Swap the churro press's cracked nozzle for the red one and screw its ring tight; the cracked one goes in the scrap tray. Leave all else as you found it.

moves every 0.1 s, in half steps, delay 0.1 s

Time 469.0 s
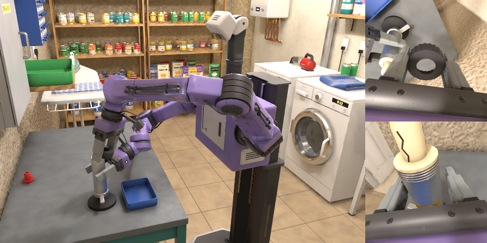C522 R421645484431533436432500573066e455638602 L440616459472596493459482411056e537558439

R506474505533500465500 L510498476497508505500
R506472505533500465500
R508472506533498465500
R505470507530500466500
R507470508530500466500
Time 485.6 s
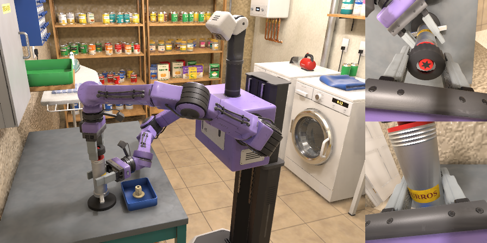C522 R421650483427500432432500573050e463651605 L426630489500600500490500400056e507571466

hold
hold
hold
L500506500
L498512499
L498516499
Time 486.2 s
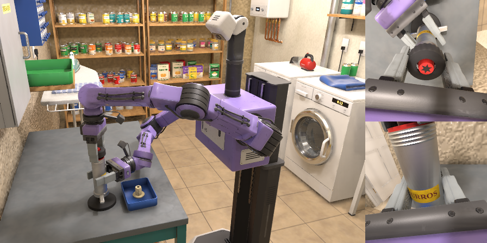C522 R421650483427500432432500573050e463651605 L426632489500600500490500400056e507572466

L500516500
L500516500
L500516500500508500500
L500510500500546500500
L500506500500588500500e499502497
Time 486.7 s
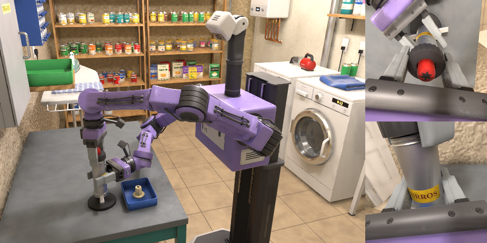C522 R421650483427500432432500573050e463651605 L426635489500600500483500401056e507573465

L500504500500618500500
L500504500500628500500
L500504500500630500500
L500504500500632500500
L500504500500632500500
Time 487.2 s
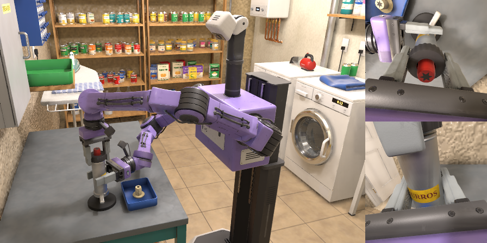C522 R421650483427500432432500573050e463651605 L426635489500600500410500457056e506574463

L500504500500632500500
L500504500500630500500
L500504500500630500500
L498504499500632500500
L498504499500632500500
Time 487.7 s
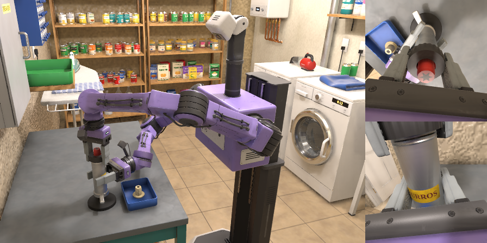C522 R421650483427500432432500573050e463651605 L426635489500600500415500553056e506575462

L500504500500632500500
L500504500500630500500e500500500
L500504500500630500500
L500504500500630500500
L498504499500632500500
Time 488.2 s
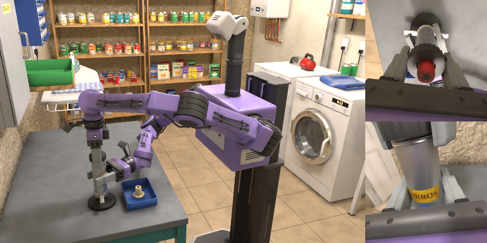C522 R421650483427500432432500573050e463651605 L426636489500600500499500600056e506576462

L500504500500632500500
L500504500500632500500
L500504500500630500500
L500504500500632500500
L500504500500632500500
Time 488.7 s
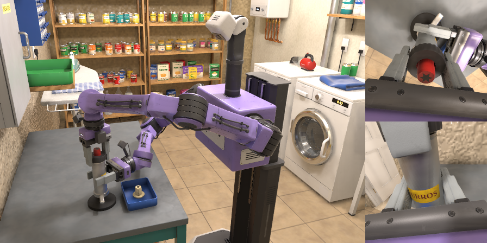C522 R421650483427500432432500573050e463651605 L426636489500600500584500554056e506577461

L498504499500632500500
L498504499500630500500
L500504500500630500500
L500504500500630500500
L500504500500632500500
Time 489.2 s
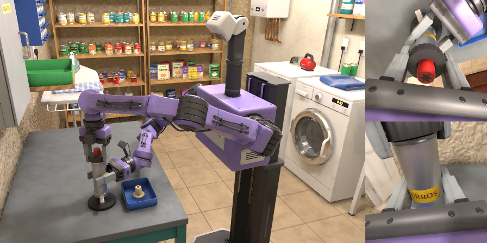C522 R421650483427500432432500573050e463651605 L426636489500600500591500458056e505578460

L500504500500624500500
L500504500500588500500
hold
hold
hold
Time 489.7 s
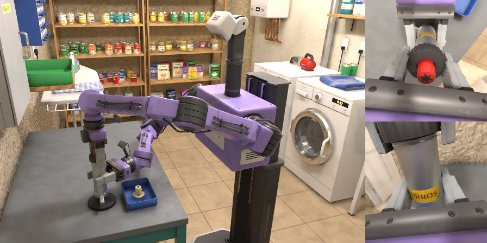C522 R421650483427500432432500573050e463651605 L426636489500600500553500415056e505578460

hold
L500504500500500500512
hold
hold
hold
L500498500500476500500
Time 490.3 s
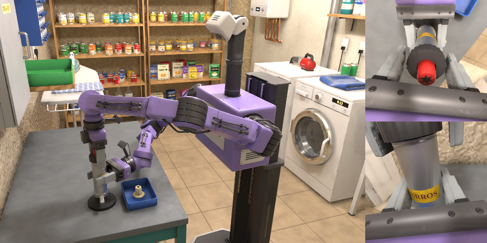C522 R421650483427500432432500573050e463651605 L426637489500600500552500415068e505579460

L500498500500432500500e501492507
L500498500500392500500
L500498500500372500500
L500500500500368500500
L500500500500366500500
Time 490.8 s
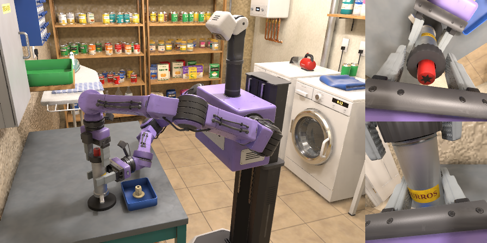C522 R421650483427500432432500573050e463651605 L426636489500600500593500463068e505577461

L500500500500366500500
L500498500500366500500
L500500500500366500500
L500500500499366502500
L500500500499368502500
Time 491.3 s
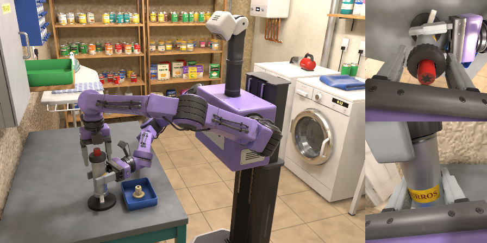C522 R421650483427500432432500573050e463651605 L426636489501600500579500561068e505577461

L500498500499368502500e503492504
L500498500500366500500
L500498500500366500500
L500500500500366500500
L500500500500368500500
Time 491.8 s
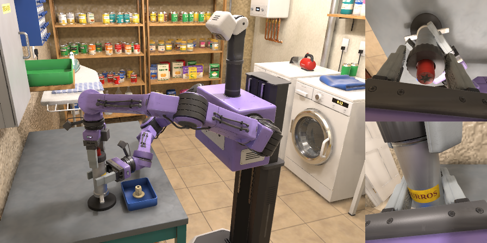C522 R421650483427500432432500573050e463651605 L426636489500600500488500599068e506576462

L502500501500366500500
L501500498500366500500e504490506
L501500498500366500500
L500498500500368500500
L500498500500368500500
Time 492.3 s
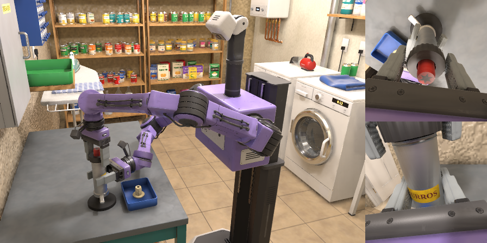C522 R421650483427500432432500573050e463651605 L426636488500600500409500541068e506575463

L500498500500366500500
L500500500500390500500
L500500500500434500500
hold
hold
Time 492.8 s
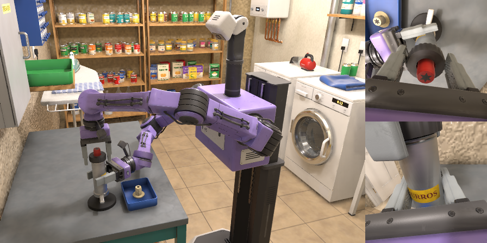C522 R421650483427500432432500573050e463651605 L426636488500600500407500463068e506574463

hold
L500500500500502500460
L502500501500502500460
L500500500500500500460
L500500500500500500490
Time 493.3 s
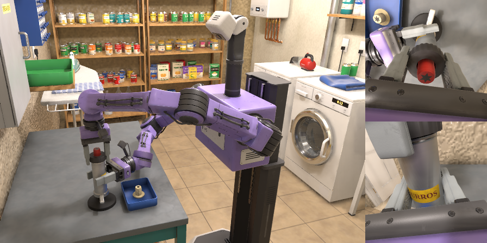C522 R421650483427500432432500573050e463651605 L426636488500600500407500463057e506574463

L500500500500508500490
L500500500500546500490
L500500500500590500500
L500500500500622500500
L500500500500632500500
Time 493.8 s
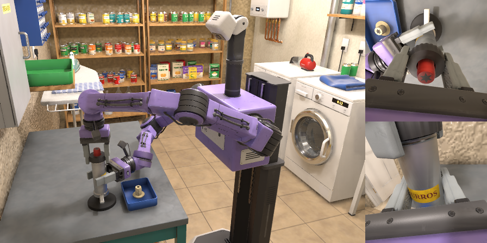C522 R421650483427500432432500573050e463651605 L426636488500600500400500506056e506575463

L500500500500632500500
L500500500500632500500
L500500500500632500500
L500500500500634500500
L500500500500634500500
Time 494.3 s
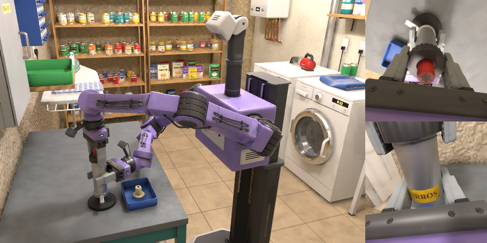C522 R421650483427500432432500573050e463651605 L426636489500600500453500588056e506576462

L500500500500634500500
L500500500500634500500e502498501
L500500500500634500500
L500500500500634500500
L500500500500634500500
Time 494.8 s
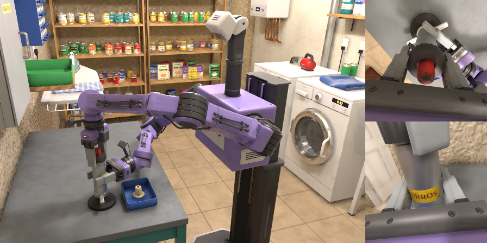C522 R421650483427500432432500573050e463651605 L426636489500600500552500585056e506577461

L500500500500634500500
L500500500500634500500
L500500500500632500500
L500500500500632500500
L500500500500634500500
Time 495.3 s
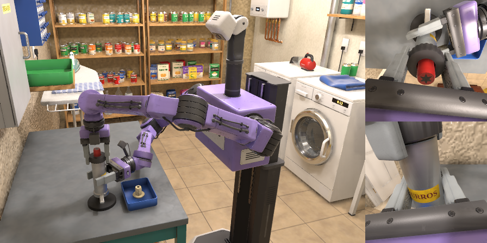C522 R421650483427500432432500573050e463651605 L426636489500600500600500499056e505578460

L500500500500634500500
L500500500500634500500
L500500500500626500500
L500500500500588500500
L500500500500544500500
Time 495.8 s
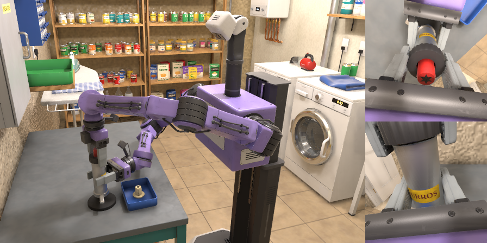C522 R421650483427500432432500573050e463651605 L427636489500600500557500417056e505578460

hold
hold
hold
L500500500500500500511
hold
hold
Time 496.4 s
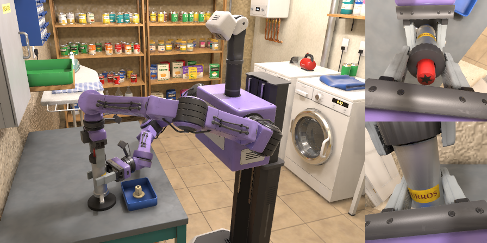C522 R421650483427500432432500573050e463651605 L426636489500600500552500415068e505578460

hold
L500500500500474500500
L500500500500430500500
L500500500500392500500e502494505
L500500500500372500500
L500500500500368500500
